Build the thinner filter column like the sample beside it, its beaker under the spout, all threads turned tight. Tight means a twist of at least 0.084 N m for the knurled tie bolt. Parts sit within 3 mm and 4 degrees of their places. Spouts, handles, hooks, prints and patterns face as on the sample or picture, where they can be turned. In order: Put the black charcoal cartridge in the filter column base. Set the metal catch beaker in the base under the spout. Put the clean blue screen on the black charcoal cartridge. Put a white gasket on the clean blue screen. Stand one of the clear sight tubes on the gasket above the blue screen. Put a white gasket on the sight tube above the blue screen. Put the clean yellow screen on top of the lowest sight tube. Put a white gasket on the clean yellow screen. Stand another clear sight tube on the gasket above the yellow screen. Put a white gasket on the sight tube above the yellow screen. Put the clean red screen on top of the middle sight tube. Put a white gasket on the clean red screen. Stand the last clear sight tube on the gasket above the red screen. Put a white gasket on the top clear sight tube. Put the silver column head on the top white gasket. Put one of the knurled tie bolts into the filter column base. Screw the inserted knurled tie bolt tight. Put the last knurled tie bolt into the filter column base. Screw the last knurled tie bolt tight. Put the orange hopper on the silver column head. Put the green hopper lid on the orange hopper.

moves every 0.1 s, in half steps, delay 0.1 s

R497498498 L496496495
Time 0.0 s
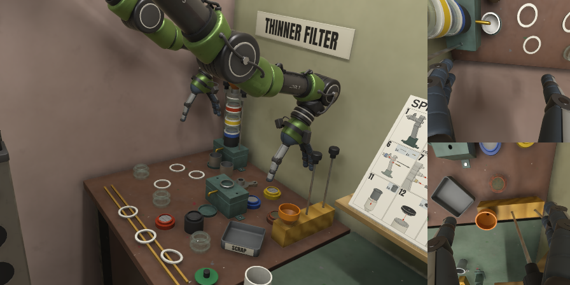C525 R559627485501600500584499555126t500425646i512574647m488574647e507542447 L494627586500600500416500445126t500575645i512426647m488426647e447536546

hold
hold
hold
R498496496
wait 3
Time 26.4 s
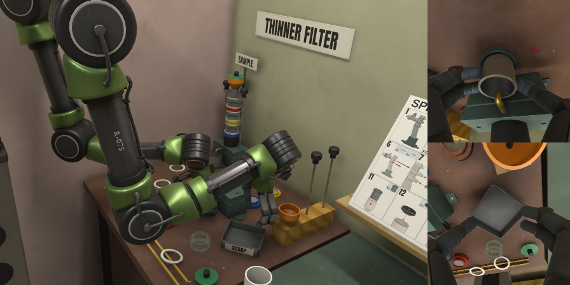C525 R535651465500600500539500408062t500460639i512539639m488539639e466617414 L504666499525597506477500597041t500529629i512471630m488471630e409616495

L500502500
L498506499
L498510499
L498510499
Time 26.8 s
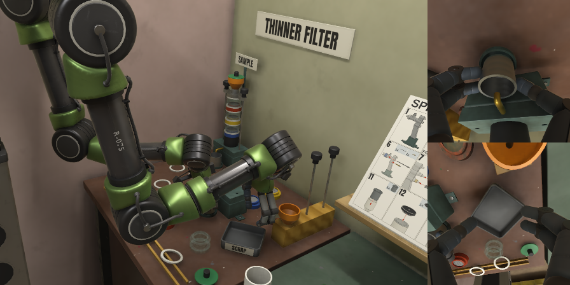C525 R535651465500600500539500408062t500460639i512539639m488539639e466617414 L504667499525597506477499597041t500529629i512471630m488471630e409616495

L498508499
hold
hold
L497500501
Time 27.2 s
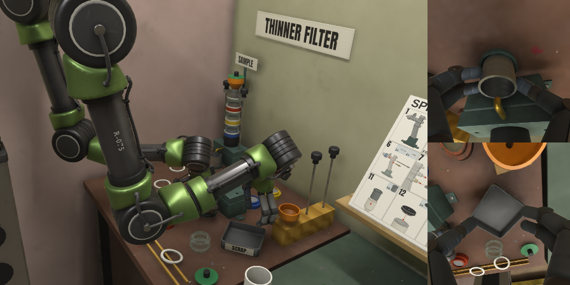C525 R535651465500600500539500408062t500460639i512539639m488539639e466617414 L504668499525597506477500597041t500529629i512471630m488471630e409616495

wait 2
Lt500497499i500503499m500503499
Lt500501500i500501500m500501500
Lt500501500i500499500m500498500
Lt500502500i500497501m500497501
Lt500503502i500496503m500496503
Lt500505505i500494506m500495505
Li500496504
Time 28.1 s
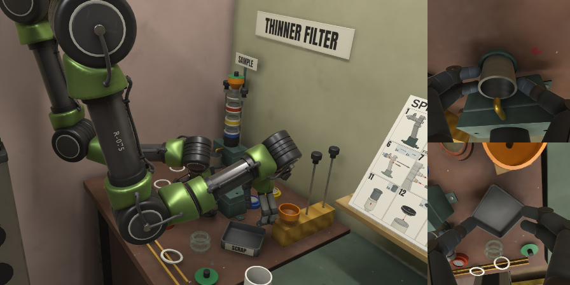C525 R535651465500600500539500408062t500460639i512539639m488539639e466617414 L504668499525597506477499597049t500533631i512467632m488467632e409616495

hold
L498490499
L498476499
L498456499
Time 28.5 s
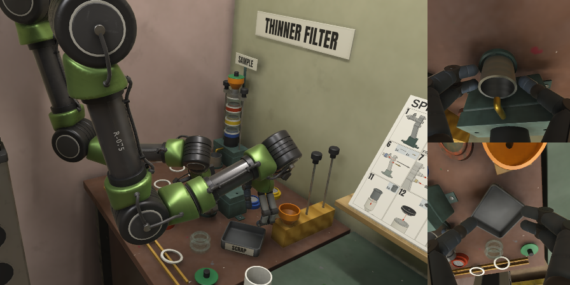C525 R535651465500600500539500408062t500460639i512539639m488539639e466617414 L504667499525597506477499597055t500536634i512464635m488464635e409616495

L498434499
L497426501
L499434502
L499454502
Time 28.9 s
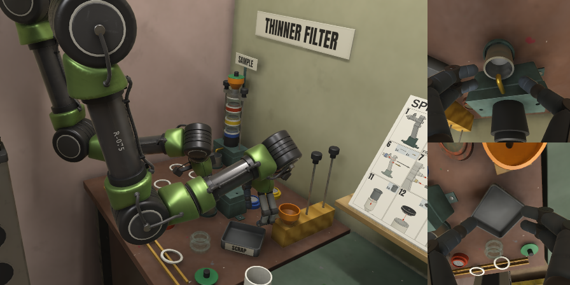C525 R535651465500600500539500408062t500460639i512539639m488539639e466617414 L504657499525597506477500597055t500536634i512464635m488464635e410616495

hold
L498490499
hold
hold
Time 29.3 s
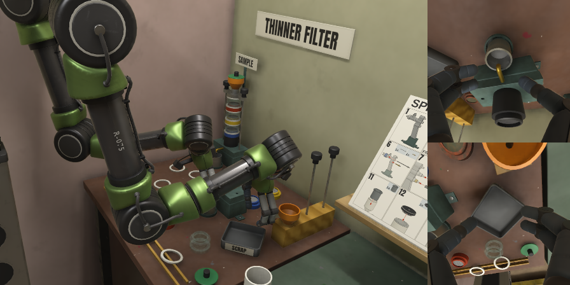C525 R535651465500600500539500408062t500460639i512539639m488539639e466617414 L504653499525597506477499597055t500536634i512464635m488464635e411616495

hold
R500488512500496500500 L491490511499502502500t500492495i500509495m500509495
R501480529500494500500 L485484526498506503500t500488495i500512495m500512495
R505480561501486498500 L471486552499512506500i500511496m500511496
R506490590500480500500 L458494577499518509500t500491499i500510499m500510499
